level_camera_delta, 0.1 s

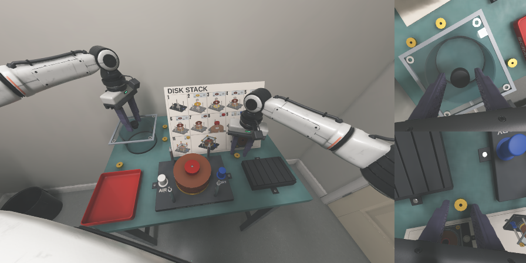R 180 471 344, 0 100 0, -98 0 22, 42. L -277 382 433, 0 100 0, -21 0 -98, 56. Base. Head 15 45. Camera 1367, 0 71 71, 100 0 0

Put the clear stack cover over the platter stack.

R500500500500500500500 L500503500500501500500 B500500500
